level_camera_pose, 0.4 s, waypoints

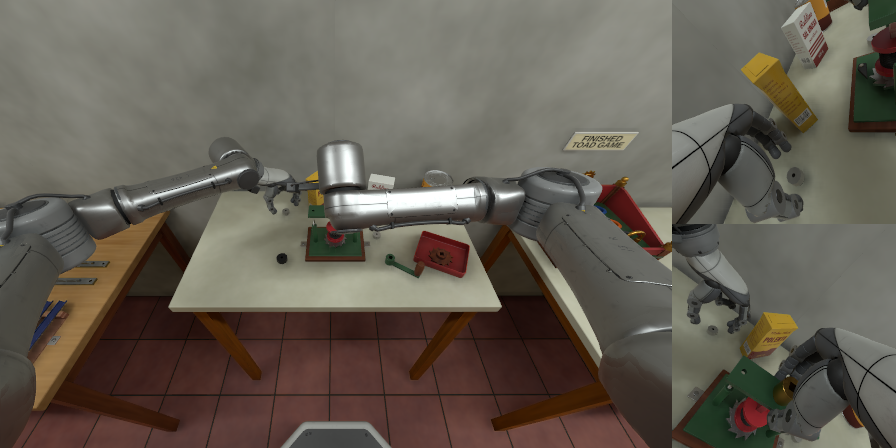R -1 441 473, 3 100 5, 1 -5 100, 33, tips 14 25 134, 26 74 135, 7 74 135, -11 47 60. L -157 538 595, 0 100 0, -76 0 -65, 55, tips 13 -15 134, 26 -86 136, 7 -87 135, -11 -43 71. Base. Head 0 46. Camera 1341, 0 72 69, 100 0 0
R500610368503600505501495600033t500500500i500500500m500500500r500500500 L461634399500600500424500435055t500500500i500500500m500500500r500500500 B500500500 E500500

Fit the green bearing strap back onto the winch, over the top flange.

R500620368503600505501495600019t501524493i499489497m499488496r500499500
